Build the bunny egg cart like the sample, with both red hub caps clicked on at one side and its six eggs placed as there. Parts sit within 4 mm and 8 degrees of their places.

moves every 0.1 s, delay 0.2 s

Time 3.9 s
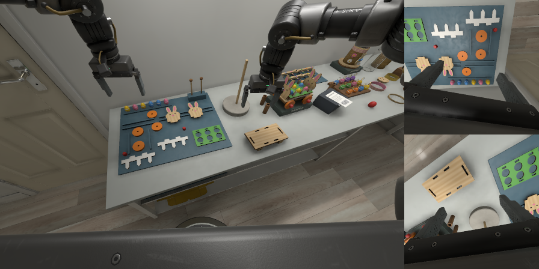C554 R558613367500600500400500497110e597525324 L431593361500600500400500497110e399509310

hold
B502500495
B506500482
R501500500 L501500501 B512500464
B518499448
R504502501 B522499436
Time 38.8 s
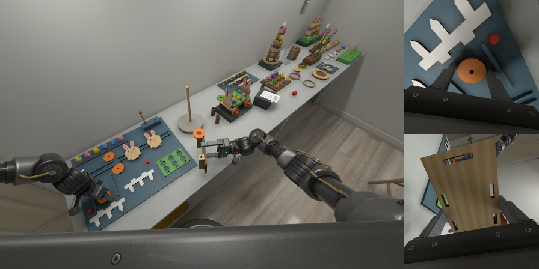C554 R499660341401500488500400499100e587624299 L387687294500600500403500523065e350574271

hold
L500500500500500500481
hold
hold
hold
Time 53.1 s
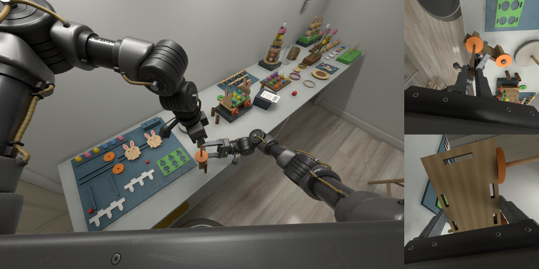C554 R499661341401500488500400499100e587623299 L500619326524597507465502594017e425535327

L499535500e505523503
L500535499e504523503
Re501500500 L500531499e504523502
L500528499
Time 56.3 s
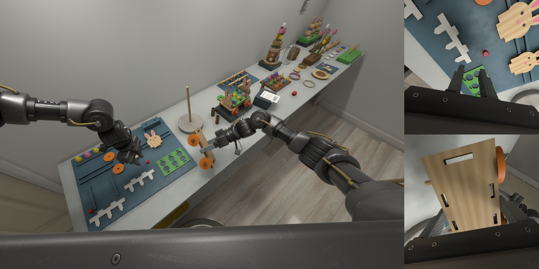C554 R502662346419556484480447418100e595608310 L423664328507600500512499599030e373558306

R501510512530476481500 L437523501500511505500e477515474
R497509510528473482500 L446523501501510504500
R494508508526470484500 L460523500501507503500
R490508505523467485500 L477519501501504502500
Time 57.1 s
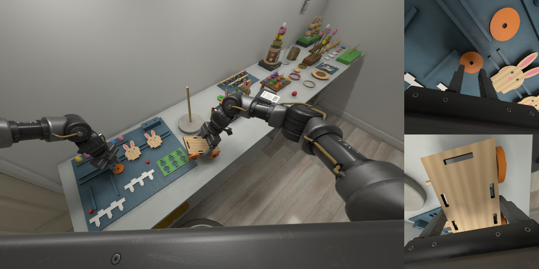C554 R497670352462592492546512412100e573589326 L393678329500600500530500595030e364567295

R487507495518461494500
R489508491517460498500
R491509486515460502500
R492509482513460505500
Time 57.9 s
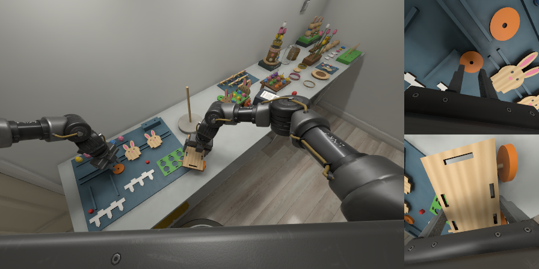C554 R489676345464593499593536503100e568586328 L393678329500600500530500595030e364567295

R516492500496498544500e574536469
R519495502495500546500
R520496504495501545500
R519496503495500540500
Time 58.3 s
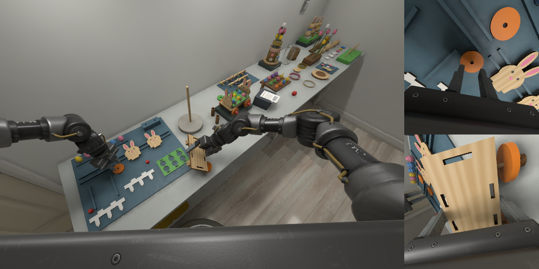C554 R493673344423563494563577509100e593597318 L393677329500600500530500595030e363567295

R517497502496501533500
R513498502498501523500
R507500500
hold
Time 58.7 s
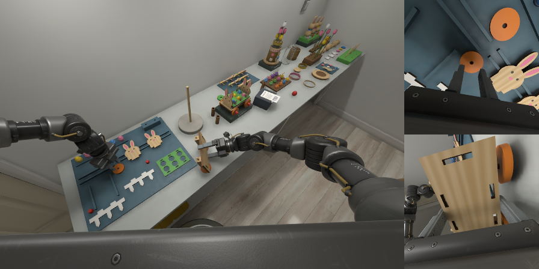C554 R500672345403523491523597504100e597611307 L393678329500600500530500595030e363567295

R500500500499500500500
hold
hold
hold
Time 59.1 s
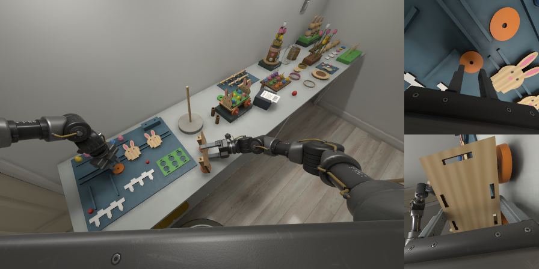C554 R501672345402520491520598504100e597612306 L393678329500600500530500595030e363567295

R499500499499499502500
R498501499499497503500
hold
R499502500
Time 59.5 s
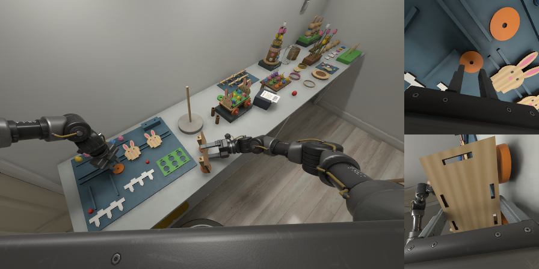C554 R501672345402518490518598503100e595613307 L393678329500600500530500595030e363567295

hold
R501503499
hold
R500503500
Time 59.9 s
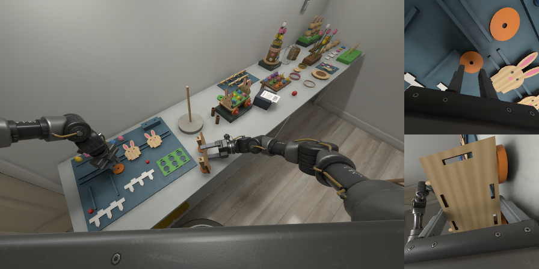C554 R500673345402518489518598503100e594613307 L393678329500600500530500595030e363567295

hold
R500500500500500500500
hold
hold
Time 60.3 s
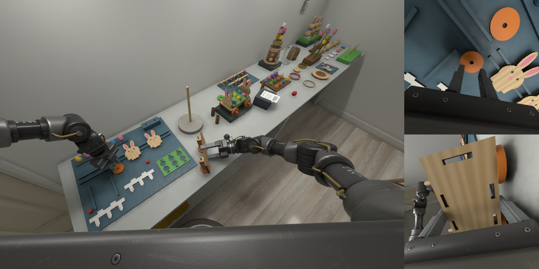C554 R501673345402517488517599502100e593613307 L393678329500600500530500595030e363567295

hold
hold
hold
L500500500500500500535
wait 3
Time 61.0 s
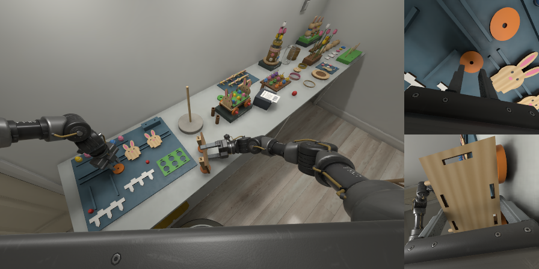C554 R501673345402517489517599502100e593613307 L393678329500600500530500595030e363567295

hold
hold
L500501500
L500510499
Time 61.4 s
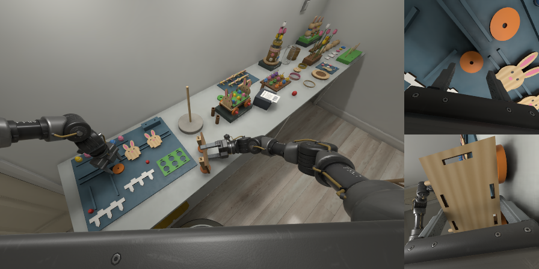C554 R501673345402517489517599502100e593613307 L393678329500600500530500595065e363567295

L500520499
L500526499
L500523500
L500514500
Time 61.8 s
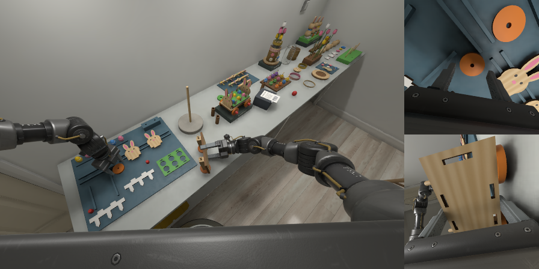C554 R501673345402517489517598502100e593613307 L393684329500600500530500595065e365571296

L500506500
hold
hold
hold
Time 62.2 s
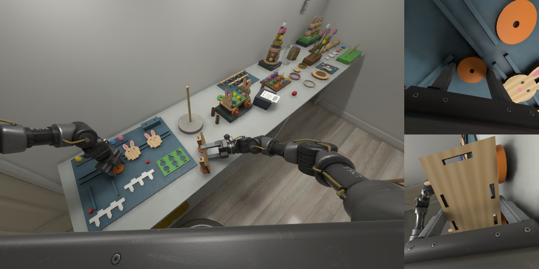C554 R501673345402517489517599502100e593613307 L393688329500600500530500595065e366573296

L500499500500500500481
hold
hold
hold
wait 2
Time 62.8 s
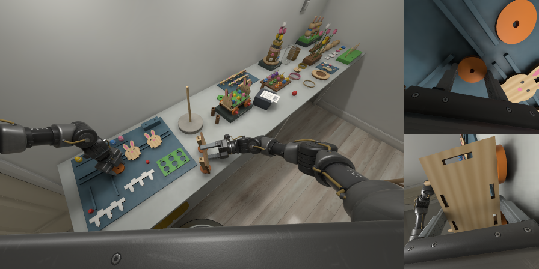C554 R501673345402517489517599502100e593613307 L393688329500600500530500595055e366573296

L502493500
L508478500500499500500
L521467500500498499500
L540467501500495498500e506483511
L556474500499494497500e515489519
R500500500 L563478500499493496500e522493524
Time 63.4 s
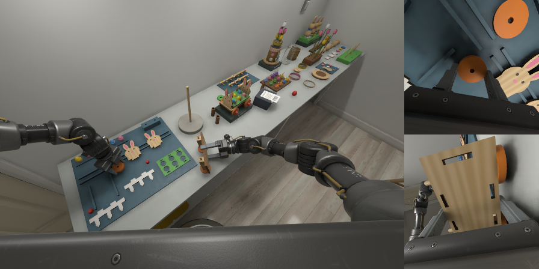C554 R501673345402517489517598502100e594613307 L398679329501600500528500596055e366568297

L565478500499493496500
L565478500500493496500
L564478500500493496500
L564478500499492496500
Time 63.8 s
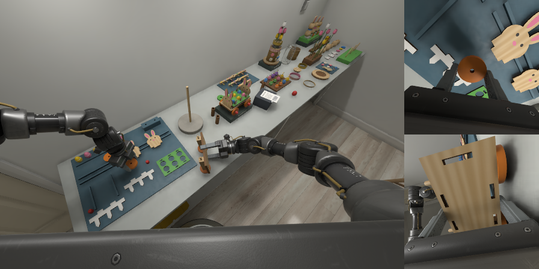C554 R500673345402517489517599502100e593613307 L422670329505600500519499598055e375566306

L564478501499492496500e537495526
L564479501499493496500e541493526
L564478500500493496500
L564478500500493496500
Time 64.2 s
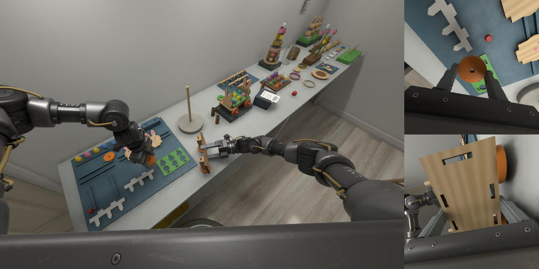C554 R501673345402517489517598502100e593613307 L447662329511599500509499600055e389564317

L563478500500493496500
L564479500499493496500
L564481500499492496500e552492516
L564484500500492496500
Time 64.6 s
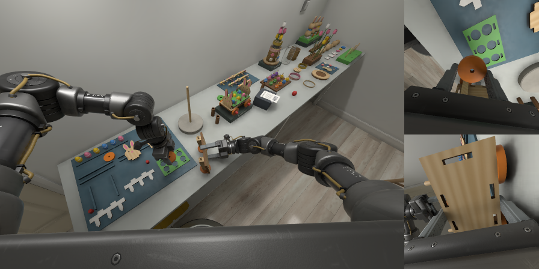C554 R501673345402517489517598502100e593613307 L471653329515599501499499600055e407563324

L557492501500494497500
L542506500500496498500
L523514500
L509510500
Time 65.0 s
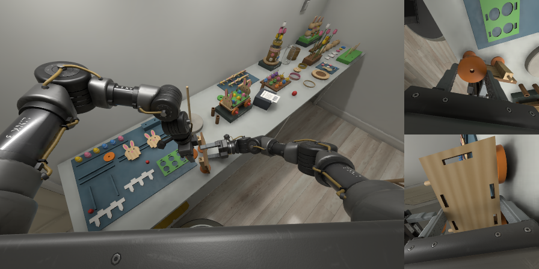C554 R500673345402517489517599502100e593613307 L494649329519598502490500599055e425562328

hold
L500500500
L500500500
hold
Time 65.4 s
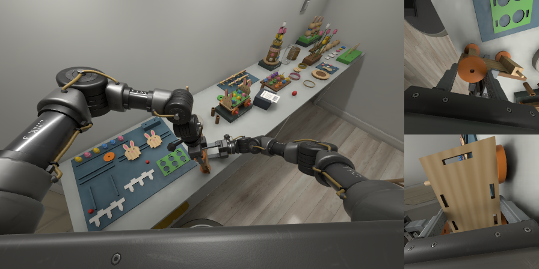C554 R501673345402517489517598502100e593613307 L499652329520598502489500599055e427565328

L500502500
L500504500
L501506500
L501506501
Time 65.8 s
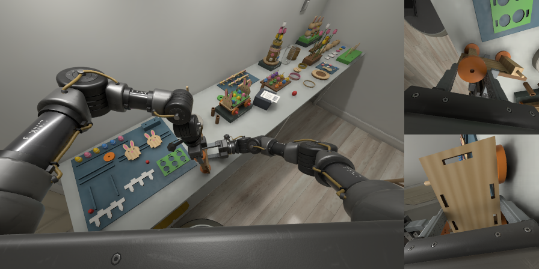C554 R500673345402517489517598502100e593613307 L499653329520598502489500599055e427565328

L501506500
L501506500
L501506499
L501506500
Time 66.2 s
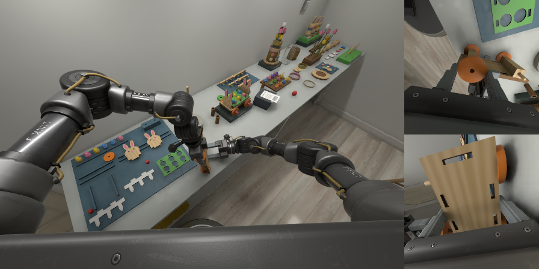C554 R500673345402517489517599502100e593613307 L499655330520598502489500599055e428567328

L501504500
hold
L500501500
hold
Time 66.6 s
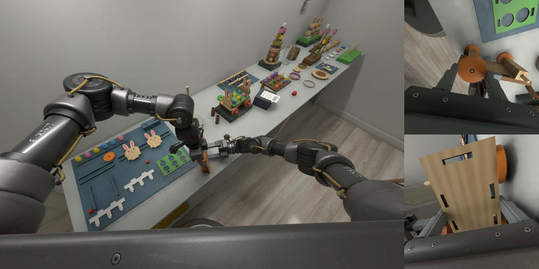C554 R500673345402517489517598502100e593613307 L500657330520598502489500599055e429568328

hold
L501506500
L502511500
L502510500
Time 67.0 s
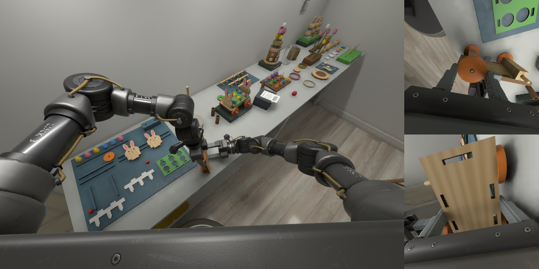C554 R500673345402517489517598502100e593613307 L500658330520598502489500599055e429569328

hold
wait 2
L500500500500500500510
hold
hold
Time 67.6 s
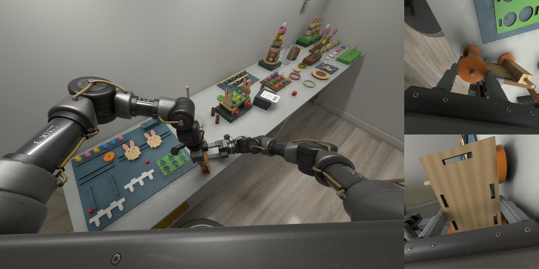C554 R500673345402517489517598502100e593613307 L500660330520598502489500599055e429571328

hold
L498491499500499500500
L493474499
L478467502500494500500e477473502
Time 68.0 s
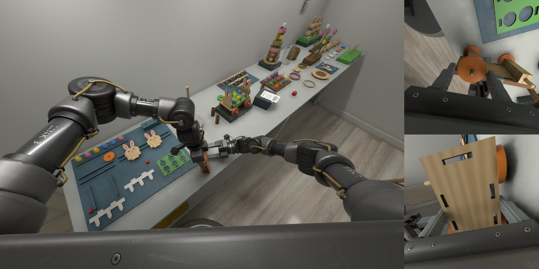C554 R500673345402517489517598502100e593613307 L500660330520598502489500599065e429570328

L458475505498485501500
L441493508497477501500
L433506509496474502500
L430514509497473502500
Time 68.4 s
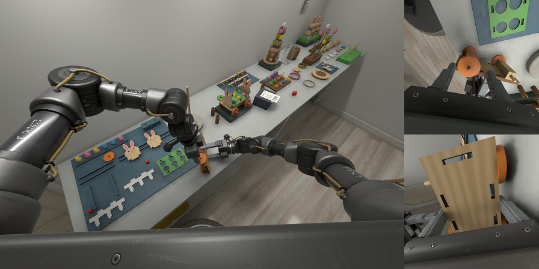C554 R500673345402517489517599502100e593613307 L489650331519598504476501597065e416563327

L431515510497472502500
L431515510497472502500e448504477
L431515510497472502500e453501476
L431516509497473503500
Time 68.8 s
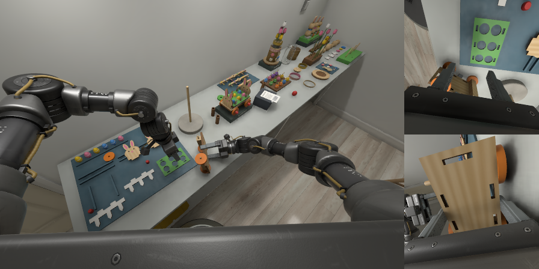C554 R501673345402517489517598502100e594613307 L463655335515599506443504582065e394566319

L431516509497472502500
L432515509497473502500
L431515509497472502500
L431515509496472503500
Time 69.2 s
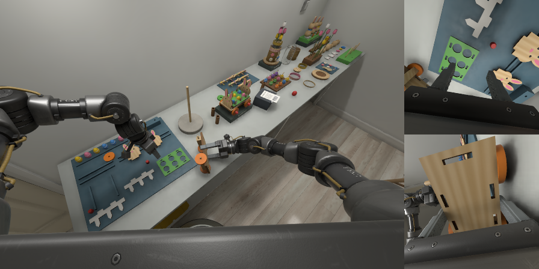C554 R501673345402517489517598502100e593613307 L436661338510599506417505555065e378567308

L431515509497472503500e477503478
L431515509497472502500e480501480
L431515509497473502500e485502484
L432515509497473502500e490503489
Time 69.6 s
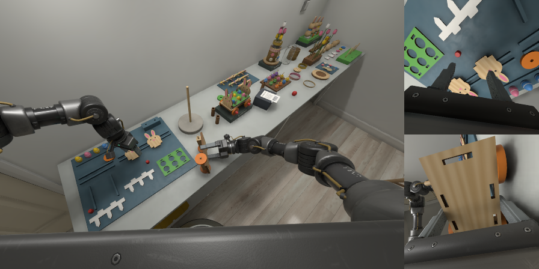C554 R501673345402517489517598502100e593613307 L410667342505600504402504520065e368569299

L432515509497473503500e494507491
L441516508498476502500e498510496
L457518506498482502500
L476516503499490501500
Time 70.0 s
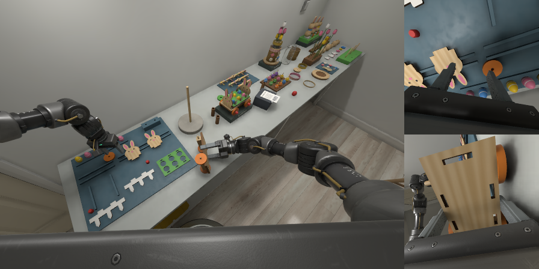C554 R501673345402517489517598502100e593613307 L383673345501600501401501484065e365571296

L491509501500496501500
hold
L501500500
hold
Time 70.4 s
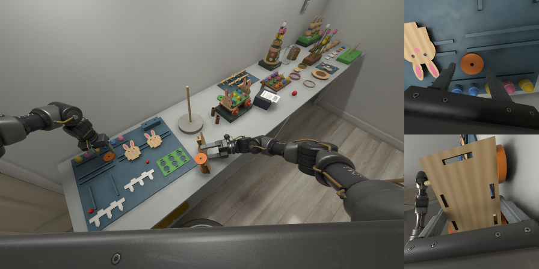C554 R501673345402517489517598502100e594613307 L374678346500600500404500471065e366574296

L500502500
L500511500
L499521500
L500525500
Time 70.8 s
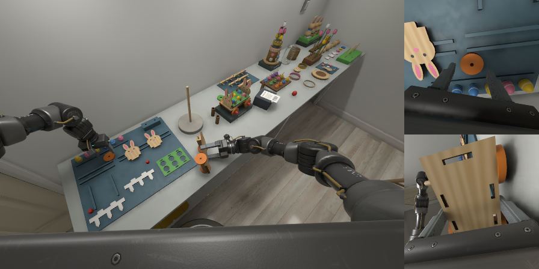C554 R501673345402517489517598502100e593613307 L374678346500600500404500471065e367575296

L500522500
L501513500
L500506500
hold
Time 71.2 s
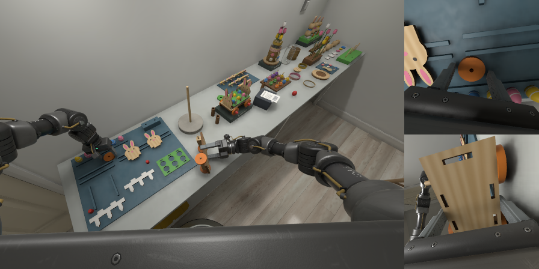C554 R501673345402517489517598502100e594613307 L374687346500600500404500471065e370580298

hold
hold
L500499500500500500481
hold
hold
